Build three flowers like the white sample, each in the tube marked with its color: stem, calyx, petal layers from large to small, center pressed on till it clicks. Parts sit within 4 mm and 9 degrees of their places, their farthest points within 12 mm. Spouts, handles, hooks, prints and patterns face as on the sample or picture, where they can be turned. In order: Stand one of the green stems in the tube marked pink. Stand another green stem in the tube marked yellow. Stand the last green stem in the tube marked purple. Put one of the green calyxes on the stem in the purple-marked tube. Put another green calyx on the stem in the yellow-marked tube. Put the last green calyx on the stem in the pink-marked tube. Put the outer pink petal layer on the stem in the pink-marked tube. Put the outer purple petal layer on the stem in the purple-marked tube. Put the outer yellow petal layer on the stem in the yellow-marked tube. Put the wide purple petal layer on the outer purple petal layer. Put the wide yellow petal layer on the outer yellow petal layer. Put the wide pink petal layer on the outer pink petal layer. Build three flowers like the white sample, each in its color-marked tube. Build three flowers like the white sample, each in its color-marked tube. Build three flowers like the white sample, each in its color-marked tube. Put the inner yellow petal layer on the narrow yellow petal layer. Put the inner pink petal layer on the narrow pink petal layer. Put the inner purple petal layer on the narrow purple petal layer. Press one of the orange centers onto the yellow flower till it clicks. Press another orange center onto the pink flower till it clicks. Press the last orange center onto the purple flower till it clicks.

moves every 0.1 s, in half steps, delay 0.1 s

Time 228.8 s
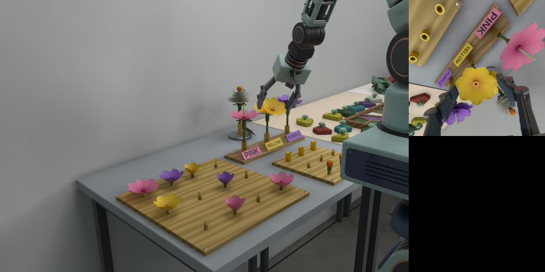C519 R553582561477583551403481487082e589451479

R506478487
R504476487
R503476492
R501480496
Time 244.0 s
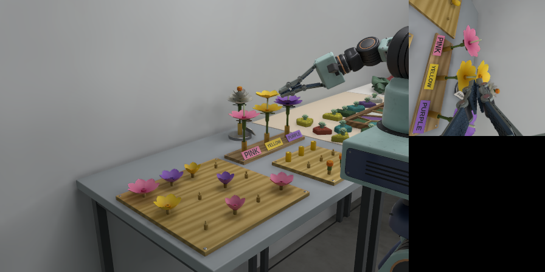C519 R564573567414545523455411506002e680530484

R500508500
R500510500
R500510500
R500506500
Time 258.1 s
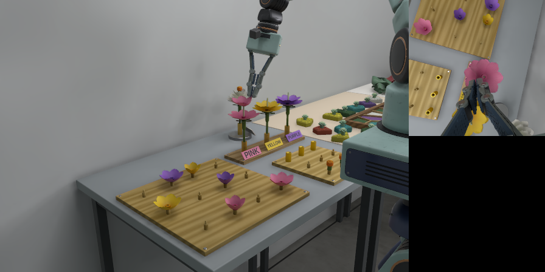C519 R534569550475596487407480531003e603465499

R500514500
R500512500
hold
hold
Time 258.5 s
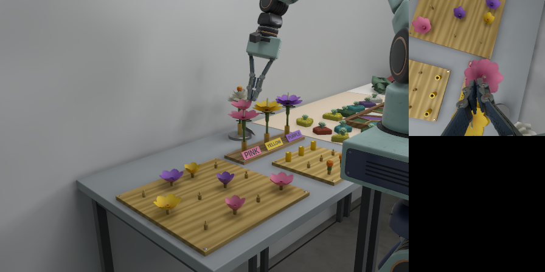C519 R534571550475596487407480531003e603466500

hold
R500506500
R500514500
R500520498
R500520498
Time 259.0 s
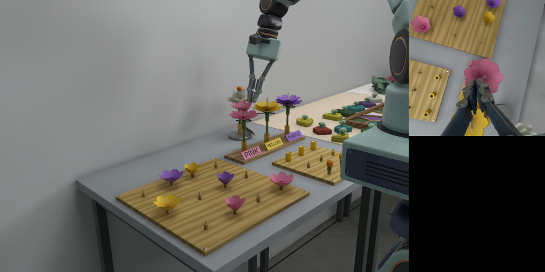C519 R534573550475596487407480531003e603467501

R500516500
R500512502
R500508500
hold
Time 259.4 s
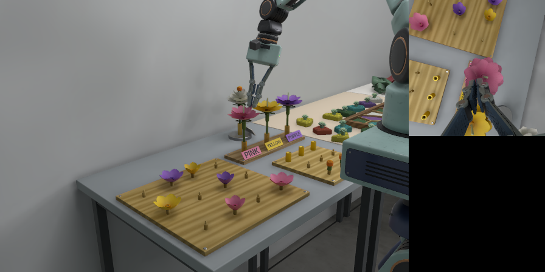C519 R534576550475596487407480531003e603468502

hold
hold
hold
R500500500498500500510
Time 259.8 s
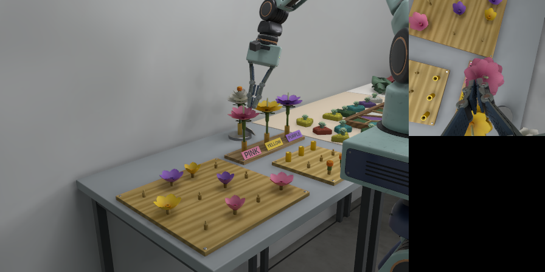C519 R534577550475596487407480531003e603468502

R500500500498500500504
R500500500500500500500
hold
hold
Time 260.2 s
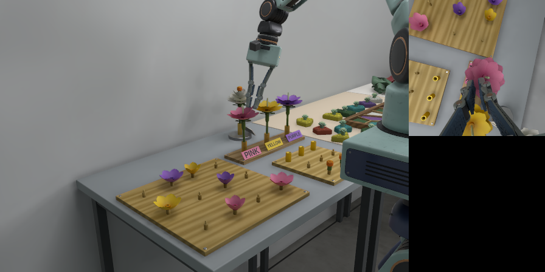C519 R534577550475596486407480531010e603468502

R502500500
R504500499
R506496499
R506492497
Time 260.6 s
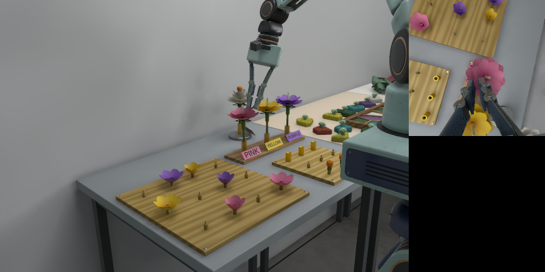C519 R534576550475596486407480531010e603468502

R508488497
R510482497
R510472499
R508462497
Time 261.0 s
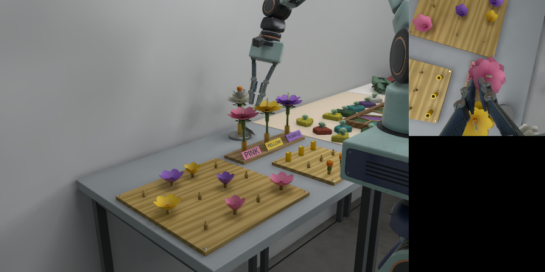C519 R536573549475596486407480531010e604466500

R504452499
R500448500
R500468500
R500490500
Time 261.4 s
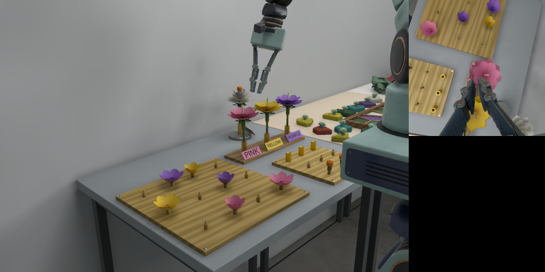C519 R537563549475596487407480531010e605462496

hold
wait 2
R498502498
R491504495500502498500
R483506490497504496500
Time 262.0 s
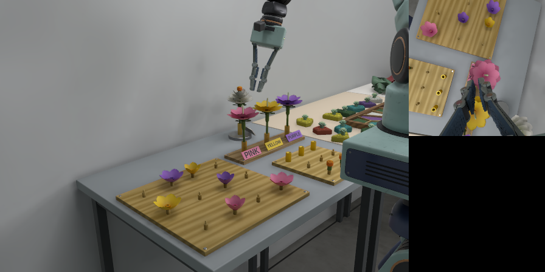C519 R536563549475596486407480531010e605462496

R474508485495508497500
R467510478495510495500e469498498
R460512473497510492500e461496495
R451514466497512492500e457498494
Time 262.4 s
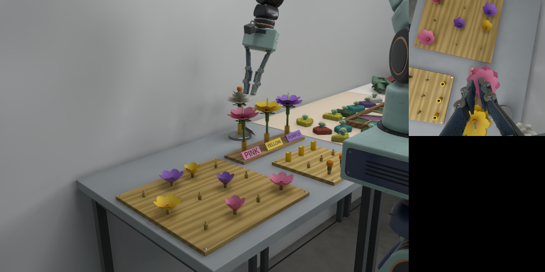C519 R530565545478596485408485537010e600462496

R444516459495516493500e453502492
R441518454495518491500e448502491
R438518448496518488500e442500488
R434520442496520488500e437500484
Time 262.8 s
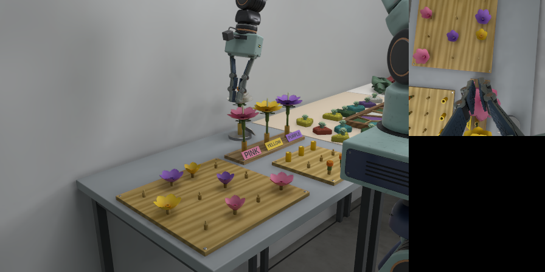C519 R516569534484597483414494550010e586462494

R433520437496522488500e436502478
R434520430498524488500e436502472
R433518424500524488500e435502466
R435518422500524488500e436500462
